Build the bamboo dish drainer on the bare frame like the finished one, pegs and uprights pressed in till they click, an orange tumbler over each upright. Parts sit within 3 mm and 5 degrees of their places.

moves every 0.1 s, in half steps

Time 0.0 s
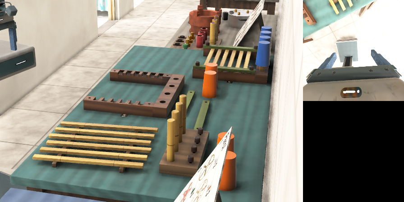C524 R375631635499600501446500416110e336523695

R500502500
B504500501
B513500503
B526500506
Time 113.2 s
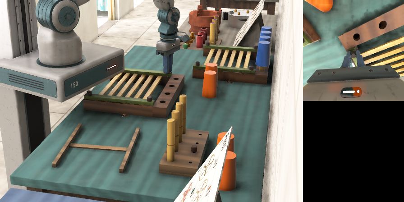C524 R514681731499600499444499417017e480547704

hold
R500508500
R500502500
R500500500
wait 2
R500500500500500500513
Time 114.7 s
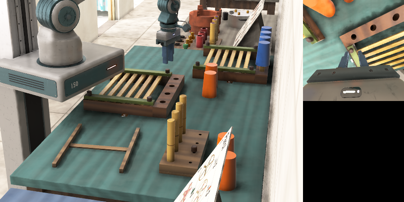C524 R514669728499600499444499417030e475536697

R511462404500504500500
R512468402500504500506
R512472402
R512474400500504502500
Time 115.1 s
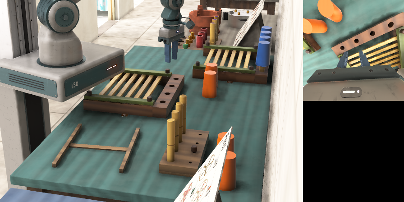C524 R516661707499600500442499419036e474528683

R510476400
R510478402498504500500
R512478402
R512478400500502500500
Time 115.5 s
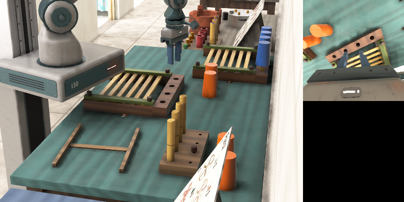C524 R518655686499600500440499420036e472523670

R513480398500504500500
R513484398
R512484400500504500500
R513486398
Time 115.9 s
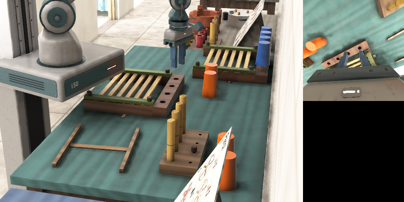C524 R520650661499600500438500422036e470520659

R513486397498504500500
R513488398
R510490400500504502500
R511494398
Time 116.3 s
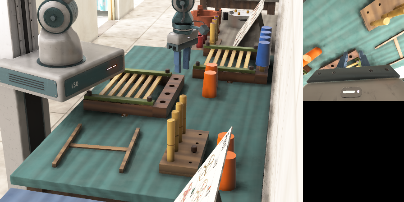C524 R522647639499600500435499424036e469520649

R513496397500504500500
R513498398
R513500398498502500500
R513506398498504500500
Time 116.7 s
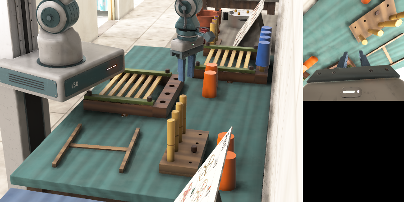C524 R524646619499600501434499425036e471522639

R513510398
R511516398500504500500
R510522400
R511534404500504500500
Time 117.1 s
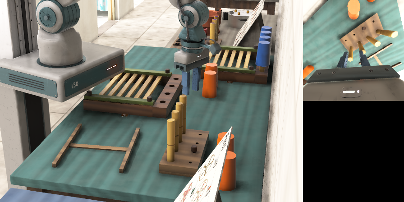C524 R526649594498600501432499427036e475528627

R513546409
R510560420498502500500
R507576438498502498500
R504590460
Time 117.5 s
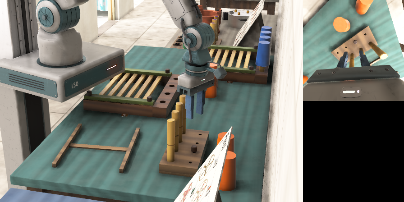C524 R528659578498600500431499428036e482539615

R502600480
R501588494
R500558500
R500528502
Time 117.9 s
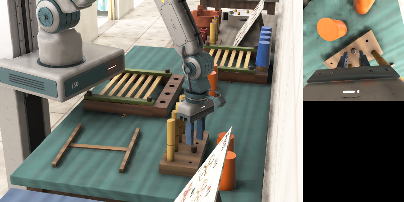C524 R528678575499600501431500428036e488551609

hold
hold
hold
hold
hold
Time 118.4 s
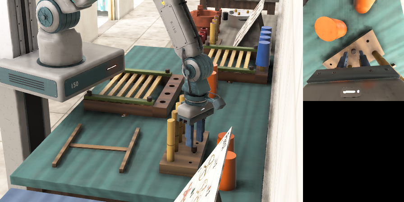C524 R528680575499600500430500428036e488551609

R500518500
R500532500
R500528500
R500516500
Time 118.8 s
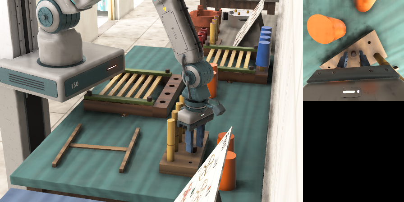C524 R528685575499600500430500428036e490554607

hold
hold
R500502500500500500464
hold
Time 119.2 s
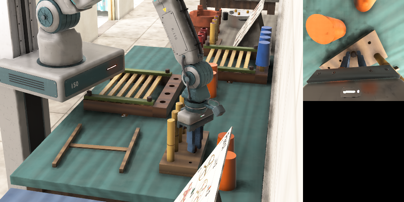C524 R528685575499600500430500428017e490555607

hold
hold
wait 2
R500456500
R500410500
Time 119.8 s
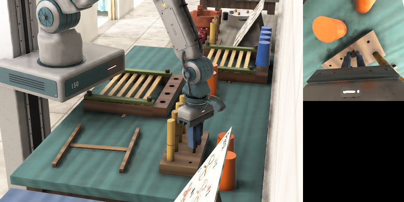C524 R529678575499600500430500428017e489552608

R498390500
R497396504
R498404518
R496410538
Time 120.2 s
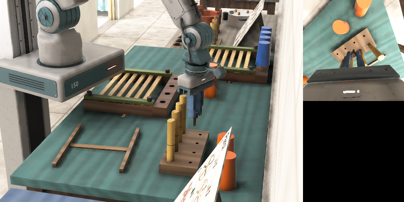C524 R528656577500600500430500428017e480538615

R493426564500498502500
R490444580500496502500
R487460591500496500500
R484472597502496500500
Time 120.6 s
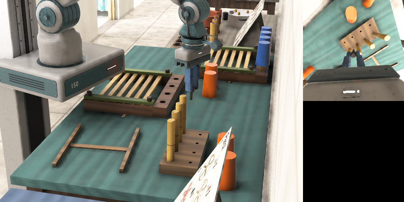C524 R526644595499600500432499427017e473526628

R482482598502496500500
R482488598500496500500
R480492600500496500500
R478496600502496500500
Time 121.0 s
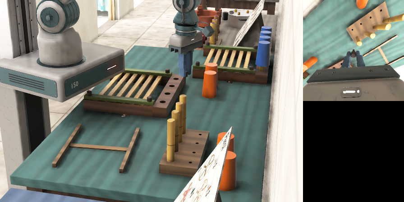C524 R523641614499600499434499425017e467520639

R476502597502496500500
R472504596500496500500
R470506596500496500500
R470508596500496500500
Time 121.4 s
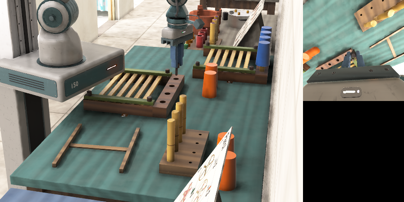C524 R517642638500600499437499423017e462516648

R469510594502496502500
R467512593502496500500
R465514593500496500500
R463514592500496500500
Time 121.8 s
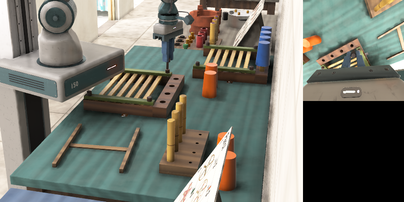C524 R510644659499600499439499421017e459515655

R461516590502496500500
R462518588502496500500
R459518590500494500500
R457520589
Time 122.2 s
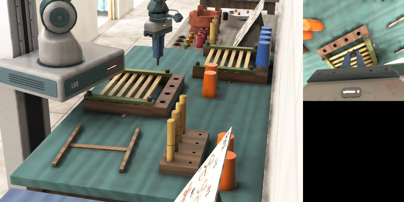C524 R502647679499600499442499419017e458514663

R454520586500496500500
R454520586502496500500
R450522586502496500500
R448524583500496500500
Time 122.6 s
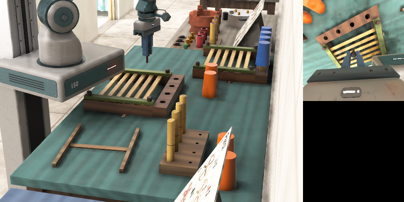C524 R492652697500600499444499417017e457516673

R448524583500496500500
R448524583502496500500
R447526581502496500500
R445528581500496500500
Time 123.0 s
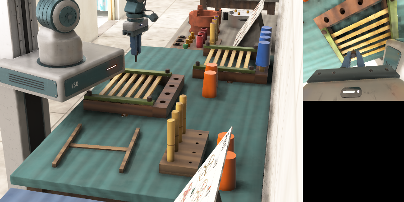C524 R481657716500600499447499415017e456519686

R443528580500496500500
R439530579502496500500
R439532577502496500500
R438534575500496500500
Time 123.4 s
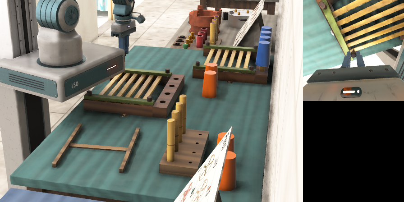C524 R470662731500600499449499414017e452524700

R440540573500496500500
R444544566502496500500
R465540540
R489530512
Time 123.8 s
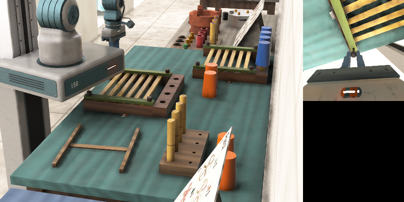C524 R459672745500600499451499413017e447532713

R500516498
R500506498
hold
hold
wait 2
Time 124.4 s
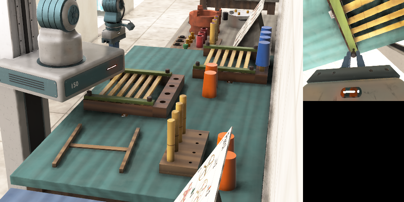C524 R460673744500600499451499413017e447533714

hold
R500504500
R502508498
R502514498
R500518500
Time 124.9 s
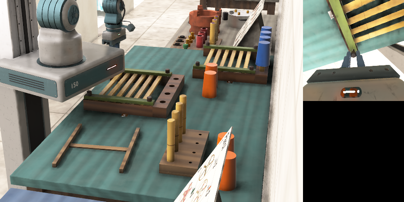C524 R460674744500600499451499413017e448534715

hold
hold
hold
hold
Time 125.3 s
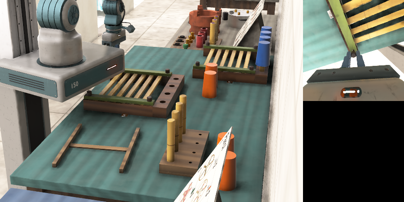C524 R460675744500600499451499413017e448535716

hold
R500514500500500498500
R498526500499500496500
R498532500499500496500
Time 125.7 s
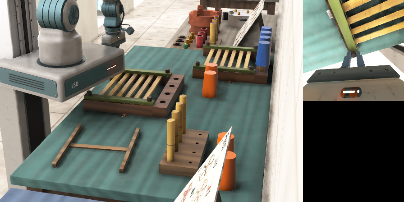C524 R460678745502600499451500413017e447536718

R498532500
R500528500
R500524500
hold
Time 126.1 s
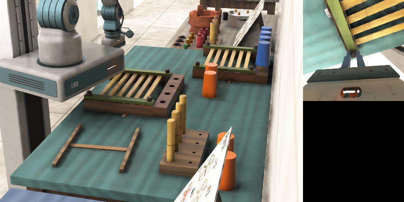C524 R460681745502600499451500413017e447539721

hold
hold
R500506500
R500502500
R500500500
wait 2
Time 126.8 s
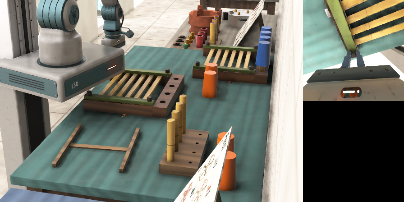C524 R460681745502600499451500413017e447539721

R500500500500500500513
hold
hold
hold
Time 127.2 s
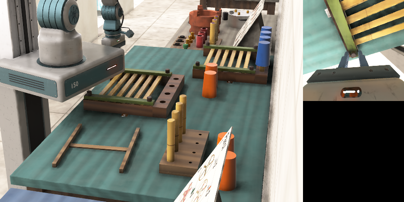C524 R460681745502600499451500413030e447539721

R500482500
R500446500
R514432482500502500500
R540444453500504500500
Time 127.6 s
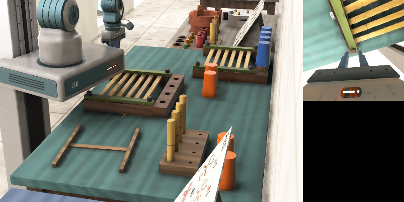C524 R460673745502600499451500413030e445532714

R561462433500506500500
R567474424500506502500
R565480421500506502512
R565482421498506500500
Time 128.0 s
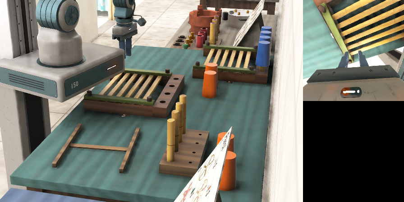C524 R474664727501600499447500415034e453525700

R563482419498506500500
R558484418500508500500
R558486416500508500500
R556486416500506500500
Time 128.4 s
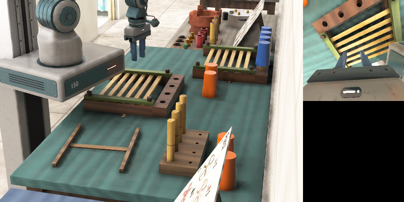C524 R485661712501600499443500418042e459521687

R554486417500506500500
R550486414500506500500
R549488412498508502500
R549488412498508502500
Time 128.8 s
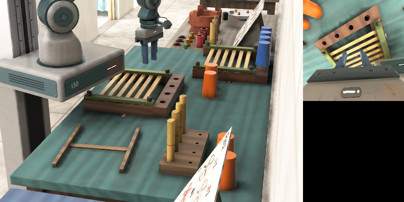C524 R497657690500600499438500421042e463519674

R547488412500506500500
R543488409500506500500
R541488408500506500500
R539490408500506500500
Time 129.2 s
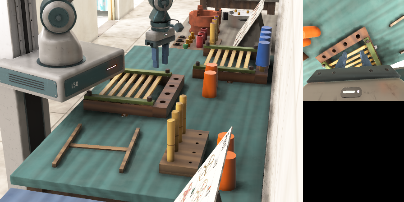C524 R506654671500600500435500424042e465518662

R535490407500508500500
R534490405498508500500
R534492405498506500500
R532494404500506500500
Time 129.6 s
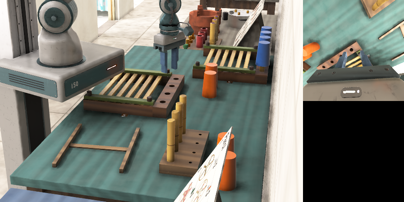C524 R513651650500600500431500428042e467518652

R528494402500508500500
R524492401500508500500
R524494401500506500500
R523496399500506502500
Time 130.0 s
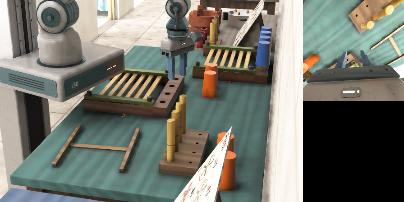C524 R518649629499600500427500431042e468520641

R521502398498506502500
R517510399498506500500
R512518423500506500500
R506526462
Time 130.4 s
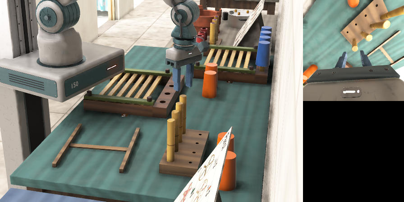C524 R521650610499600500425499434042e472524632

R501522494
R500510502
hold
hold
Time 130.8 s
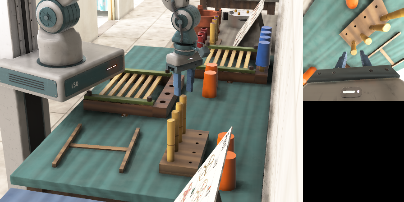C524 R521653607499600500424499435042e473526630

hold
hold
R500536500
R500564500
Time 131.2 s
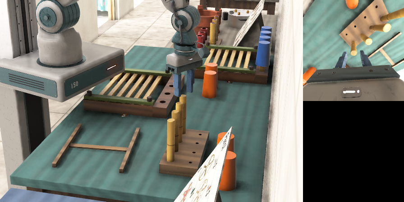C524 R521656607499600500424499435042e475527630

R500554500
R500524500
hold
hold
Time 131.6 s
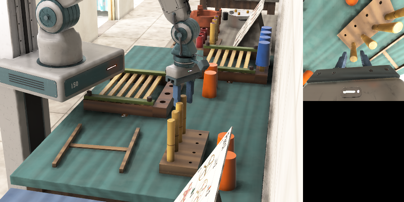C524 R521663607499600500424499435042e479531628

R500502500500500500460
R498502500500500500460
R500502500500500500466
hold
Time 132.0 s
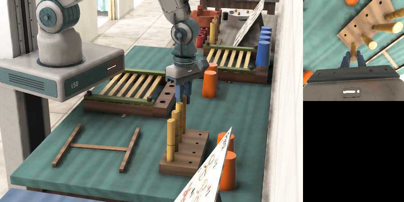C524 R521663607499600500424499435021e479531628

hold
hold
R500466500
R497432504
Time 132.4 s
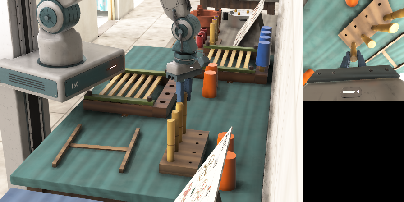C524 R522660607498600500424499435021e477529629

R489432533
R481454563
R479472581500500500500
R476482587
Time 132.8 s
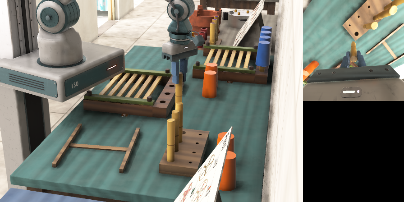C524 R519649619499600500424499435021e469521638

R474490587
R476494589
R476496589
R474500589
